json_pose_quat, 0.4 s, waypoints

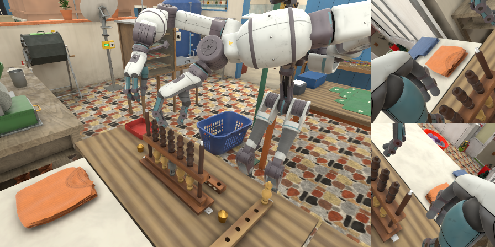R 750 -319 286, -1 1 -100, 94 34 0, 36, tips 21 30 153, 34 86 155, 10 86 154. L 799 -74 274, 9 1 -100, -85 52 -7, 33, tips 22 -31 153, 33 -85 155, 9 -85 154. Base. Camera 1247 396 623, -65 -59 -49, -67 74 0
{"right": {"position": [0.750, -0.319, 0.286], "rotation": [0.005, -0.576, -0.817, -0.001], "gripper": 0.036, "thumb": [0.021, 0.030, 0.153], "index": [0.034, 0.086, 0.155], "middle": [0.010, 0.086, 0.154]}, "left": {"position": [0.799, -0.074, 0.274], "rotation": [0.043, -0.492, 0.870, -0.016], "gripper": 0.033, "thumb": [0.022, -0.031, 0.153], "index": [0.033, -0.085, 0.155], "middle": [0.009, -0.085, 0.154]}, "base": [0.000, 0.000, 0.000]}

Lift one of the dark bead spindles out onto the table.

{"right": {"position": [0.752, -0.324, 0.275], "rotation": [0.001, -0.572, -0.820, 0.000], "middle": [0.010, 0.087, 0.154]}, "left": {"position": [0.802, -0.077, 0.263], "rotation": [0.051, -0.487, 0.871, -0.022], "gripper": 0.034, "thumb": [0.022, -0.030, 0.153], "index": [0.033, -0.085, 0.154]}}
